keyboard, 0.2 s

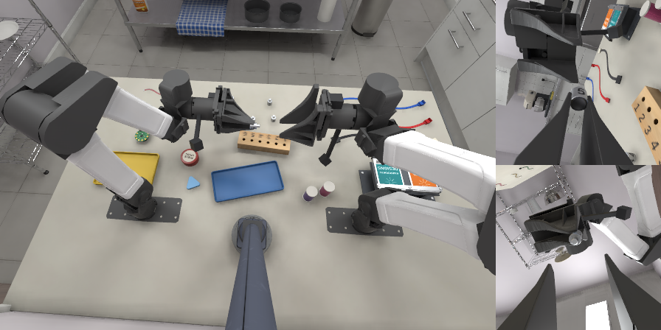R 89 459 328, -99 5 10, -11 -23 -97, 50. L 4 464 341, 100 4 -6, -5 99 -11, 15. Camera 624, 0 90 45, 100 0 0

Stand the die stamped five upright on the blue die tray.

R> a10 r2 s2 i2 q2 j2 L> a2 r4 s3 l3 x4
